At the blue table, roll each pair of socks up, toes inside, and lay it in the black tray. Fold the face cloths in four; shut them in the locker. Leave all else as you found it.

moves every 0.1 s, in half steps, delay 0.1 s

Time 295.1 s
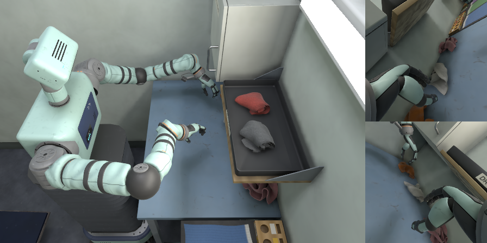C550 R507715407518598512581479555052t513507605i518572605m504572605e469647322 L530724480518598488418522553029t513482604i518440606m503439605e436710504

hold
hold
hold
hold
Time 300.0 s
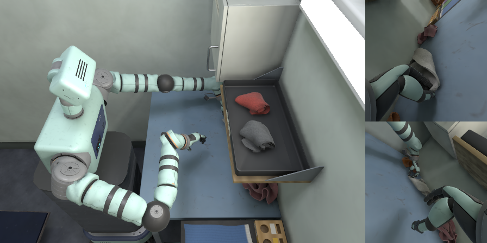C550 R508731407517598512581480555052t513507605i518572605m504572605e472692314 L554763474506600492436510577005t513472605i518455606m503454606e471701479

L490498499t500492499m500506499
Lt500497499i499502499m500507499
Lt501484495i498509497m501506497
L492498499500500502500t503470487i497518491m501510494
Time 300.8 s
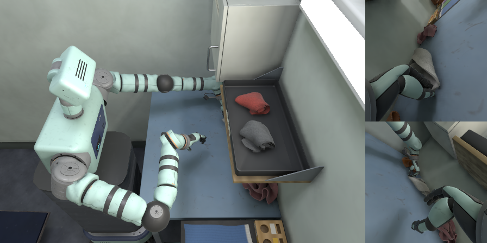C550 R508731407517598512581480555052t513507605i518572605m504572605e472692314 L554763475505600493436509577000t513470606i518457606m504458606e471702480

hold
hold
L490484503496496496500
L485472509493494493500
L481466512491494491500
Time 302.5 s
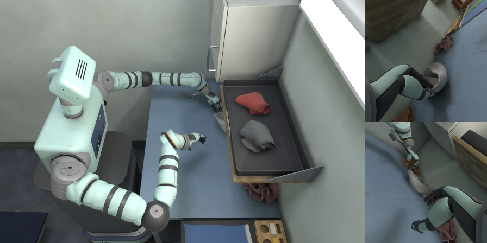C550 R508731407517598511581480555052t513507605i518572605m504572605e472692314 L540747473527594479426534558000t512470605i518456606m503458606e441719510

hold
hold
R495492489506502503500 L479480492498498498500
R492488479509506507500 L459464486498496498500
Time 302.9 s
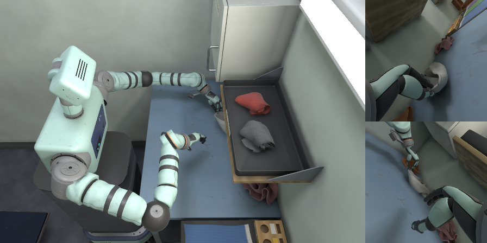C550 R508731407517598512581480554052t513507605i518572605m504572605e472692314 L540747473527594479426534558000t512470605i518456606m503458606e441719510

R489488473509506509500 L453456484498496498500
R489488473509506509500 L453458483498496498500
R490490475511506511500 L455460484498496498500
R492490475511506511500 L457460484496496498500
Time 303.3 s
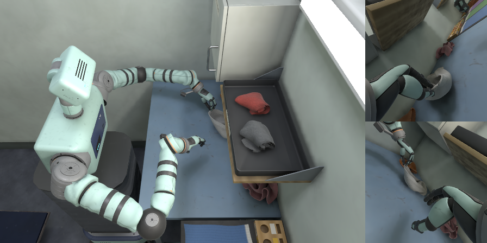C550 R506729401511598519585481549052t513507605i518572605m504572605e470691309 L530738470530593479425536555000t512470605i518456606m503458606e433717516

R492490475509506511500 L455460484496496496500
R490488475509504509500 L455458484
R490488475511504509500 L455458484498498498500
R490490475511506509500 L456458482496496498500e479492512
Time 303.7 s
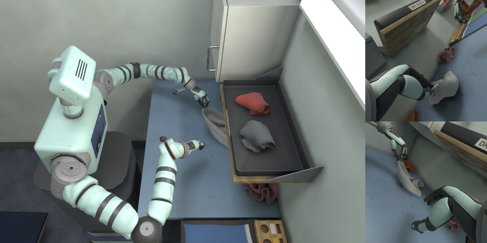C550 R505727397504596526588484544052t513507605i518572605m504572605e467691302 L521730467533592478424539552000t512469605i518456606m503458606e426714521

R490490477511506511500 L462454478496496498500
R492488481513504511500 L468450475498496498500
R492490483515504509500 L470450473500496500500
R492490483517506510500 L471448471500496500500
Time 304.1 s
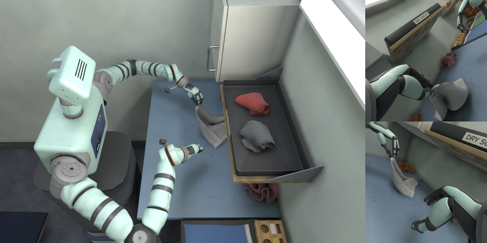C550 R503725392498594535591488539052t513507605i518572605m504572605e463690296 L513720462535591478423542548000t512469605i518456606m503458606e423711524

R492490483515506509500 L468446473498496498500
R490490483515504509500 L468448473498496498500
R490488483515504511500 L468448473498496498500
R490490483515504511500 L470448473498496498500e516478502
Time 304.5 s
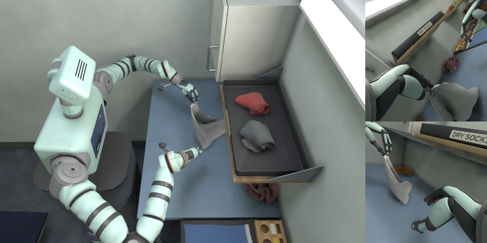C550 R501723389492588546593490534052t513507605i518572605m504572605e459691291 L506709456537590479422543545000t512469605i518456606m503458606e424705526

R491490485515504509500 L470448475498496500500e518476500
R491490485515504509500 L470446473498496500500
R491490487517504510500 L478440478500498498500
R493490489517504508500 L488434481500498498500
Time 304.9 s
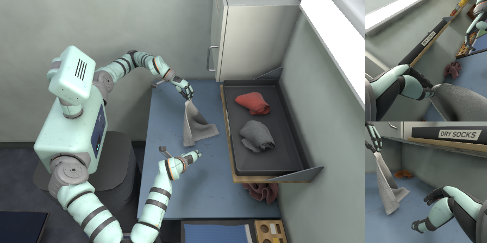C550 R499721386487581557595494530052t513507605i518572605m504572605e454691286 L500698450538590479421544542000t512469605i518456606m503458606e427699527

R495490491517504508500 L492430483
R495490493517506508500 L492430483498498498500
R493490493517506508500 L491430485
R493490493516504505500 L491428485498500498500e529458487
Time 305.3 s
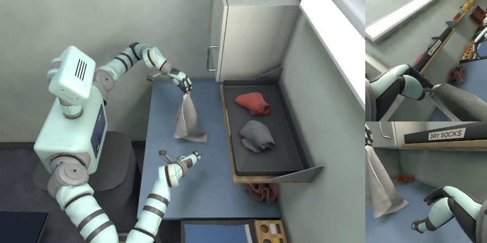C550 R498719385485572567597496526052t513507605i518572605m504572605e450692283 L499683447540589479421545541000t512469605i518456606m503458606e433687526

R493490493516504505500 L492430483498498498500
R495492493517504508500 L492430483498498498500
R495490493517504508500 L492430483
R495490493515504507500 L491434485498500498500
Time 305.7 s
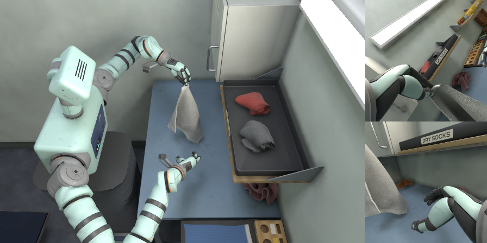C550 R497717384484562577597498522052t513507605i518572605m504572605e447694280 L498668443541589479421546540000t512469605i518456606m503458606e439676524

R494494495510502505500 L493458491
hold
hold
hold
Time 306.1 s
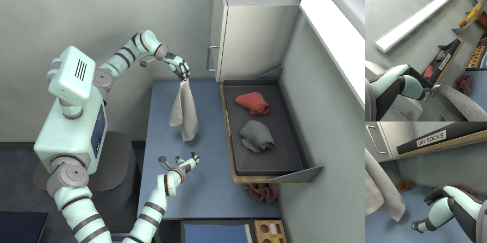C550 R497716383483557580598500521052t513507605i518572605m504572605e444695279 L497661442542588479421547539000t512469605i518456606m503458606e441670522

hold
R498496502
R496496504
hold
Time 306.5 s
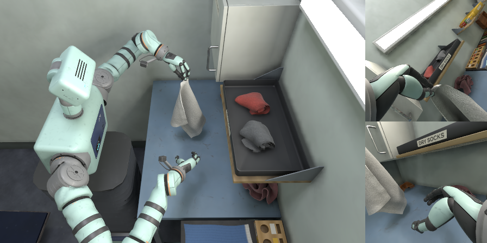C550 R497716384483557580598500521052t513507605i518572605m504572605e445695279 L497661442542588479421547539000t512469605i518456606m503458606e441670522

hold
R498498500
hold
hold
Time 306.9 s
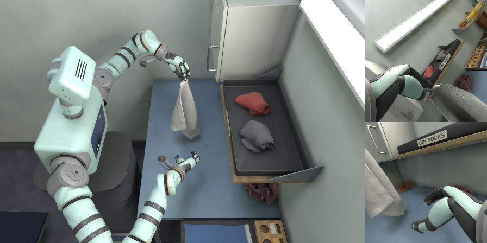C550 R497716384483557580598500521052t513507605i518572605m504572605e445695279 L497661442542588479421547539000t512469605i518456606m503458606e441670522

hold
hold
hold
hold
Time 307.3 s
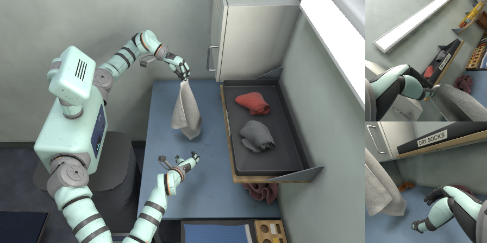C550 R497716384483557580598500521052t513507605i518572605m504572605e445695279 L497661442542588479421547539000t512469605i518456606m503458606e441670522

hold
hold
hold
hold
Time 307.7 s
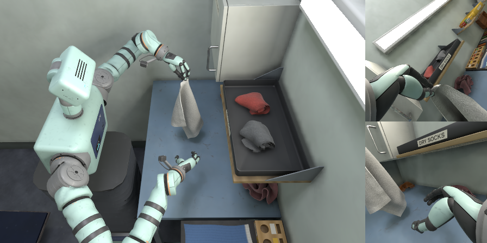C550 R497716384483557580598500521052t513507605i518572605m504572605e445695279 L497661442542588479421547539000t512469605i518456606m503458606e441670522

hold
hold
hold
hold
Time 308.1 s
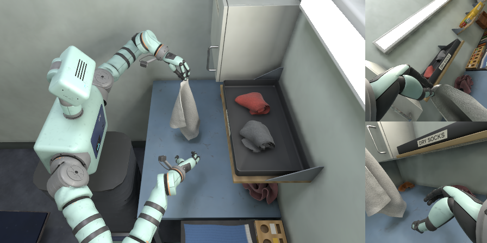C550 R497716384483557580598500521052t513507605i518572605m504572605e445695279 L497661442542588479421547539000t512469605i518456606m503458606e441670522

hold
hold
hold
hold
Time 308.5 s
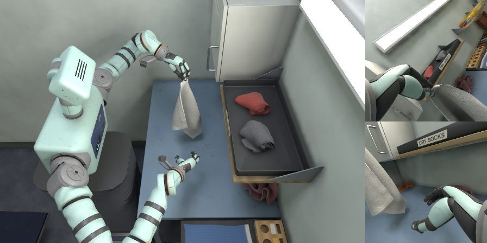C550 R497716384483557580598500521052t513507605i518572605m504572605e445695279 L497661442542588479421547539000t512469605i518456606m503458606e441670522

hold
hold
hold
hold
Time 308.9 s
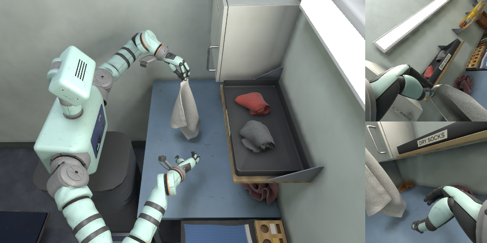C550 R497716384483557580598500521052t513507605i518572605m504572605e445695279 L497661442542588479421547539000t512469605i518456606m503458606e441670522

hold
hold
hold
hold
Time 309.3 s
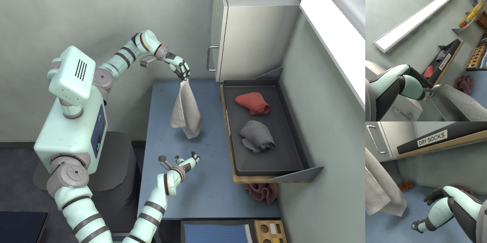C550 R497716384483557580598500521052t513507605i518572605m504572605e445695279 L497661442542588479421547539000t512469605i518456606m503458606e441670522

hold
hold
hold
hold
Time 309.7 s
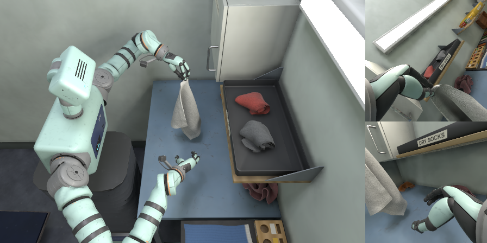C550 R497716384483557580598500521052t513507605i518572605m504572605e445695279 L497661442542588479421547539000t512469605i518456606m503458606e441670522

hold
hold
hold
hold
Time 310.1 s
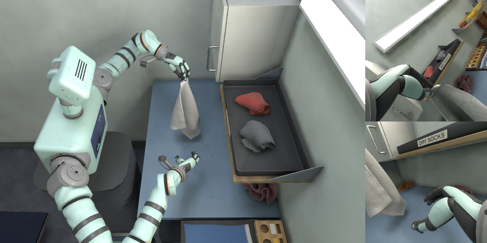C550 R497716384483557580598500521052t513507605i518572605m504572605e445695279 L497661442542588479421547539000t512469605i518456606m503458606e441670522

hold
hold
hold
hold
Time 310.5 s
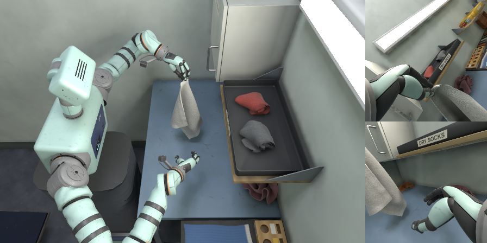C550 R497716384483557580598500521052t513507605i518572605m504572605e445695279 L497661442542588479421547539000t512469605i518456606m503458606e441670522

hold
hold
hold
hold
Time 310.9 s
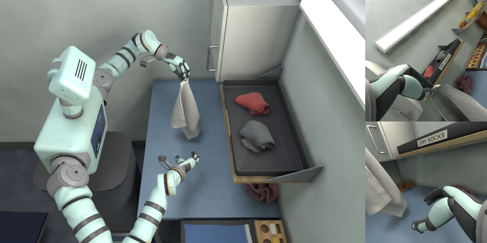C550 R497716384483557580598500521052t513507605i518572605m504572605e445695279 L497661442542588479421547539000t512469605i518456606m503458606e441670522

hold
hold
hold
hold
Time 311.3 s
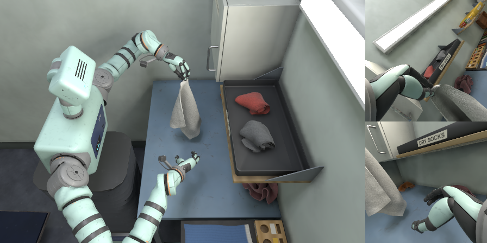C550 R497716384483557580598500521052t513507605i518572605m504572605e445695279 L497661442542588479421547539000t512469605i518456606m503458606e441670522

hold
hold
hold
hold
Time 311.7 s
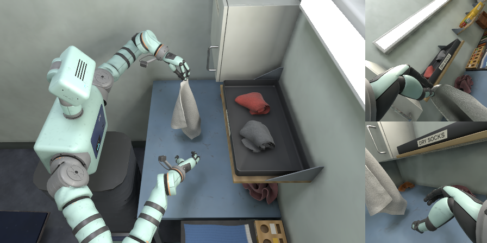C550 R497716384483557580598500521052t513507605i518572605m504572605e445695279 L497661442542588479421547539000t512469605i518456606m503458606e441670522

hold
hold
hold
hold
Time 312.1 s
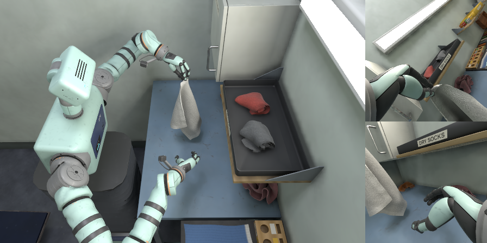C550 R497716384483557580598500521052t513507605i518572605m504572605e445695279 L497661442542588479421547539000t512469605i518456606m503458606e441670522

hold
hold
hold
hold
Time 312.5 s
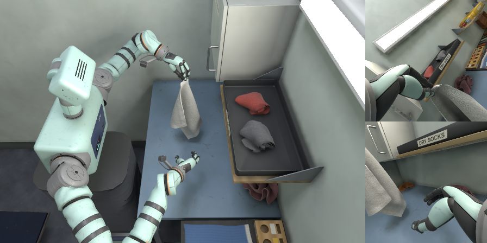C550 R497716384483557580598500521052t513507605i518572605m504572605e445695279 L497661442542588479421547539000t512469605i518456606m503458606e441670522

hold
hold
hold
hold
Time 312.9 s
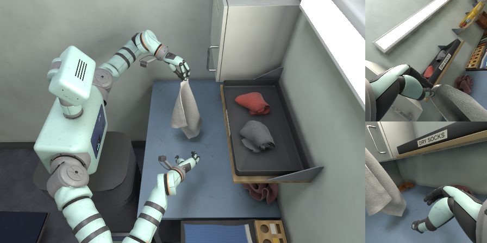C550 R497716384483557580598500521052t513507605i518572605m504572605e445695279 L497661442542588479421547539000t512469605i518456606m503458606e441670522

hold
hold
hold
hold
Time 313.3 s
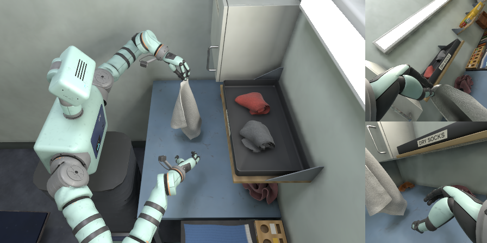C550 R497716384483557580598500521052t513507605i518572605m504572605e445695279 L497661442542588479421547539000t512469605i518456606m503458606e441670522

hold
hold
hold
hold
R502498520504492500500t500502500i500497500m500497500
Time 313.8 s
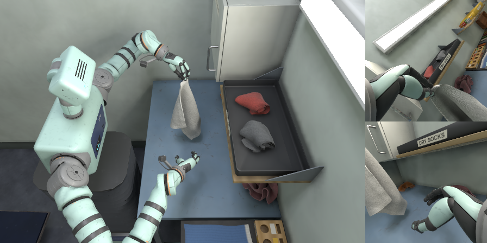C550 R497716384483557580598500521052t513507605i518572605m504572605e445695279 L497661442542588479421547539000t512469605i518456606m503458606e441670522

R506498541508484503500t500505500i500494500m500495500
R509498549510480505500m500495500 L498498502500498500500
R510498547508480505500t500504500i500495500m500495500
R508498547508480505500t500504500i500497500m500496500 L498496500
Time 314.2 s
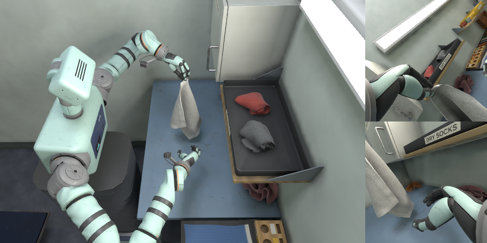C550 R498716392471552580594501533043t513511605i518567605m504568605e451697284 L497661442542588479421547539000t512469605i518456606m503458606e441670522

R508498547510480503500t500508499i500495500
R508498545510480503500t500501500i500499500
R508498547508480505500t500506499i500495499m500497499
R508498547508480505500t500498500i500501500m500499500
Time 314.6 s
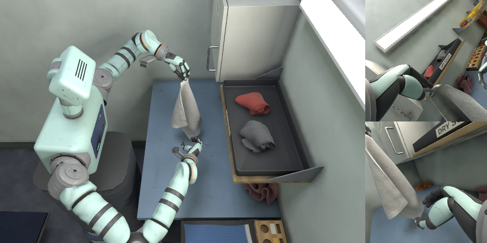C550 R500717403457546578588502548035t513516604i518563605m504564605e458702294 L497661442542588479421547539000t512469605i518456606m503458606e441670522

R508496547510480503500t500499500
R508498547510480503500m500501501
R508498547510480505500m500501500
R508498547508482505500
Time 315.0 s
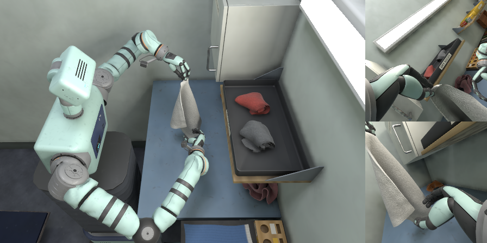C550 R502717413443539572579501561036t513515604i518564605m504564605e463709307 L497661442542588479421547539000t512469605i518456606m503458606e441670522

R506498545508484503500
R502498526506490503500
R499496508502496500500
hold
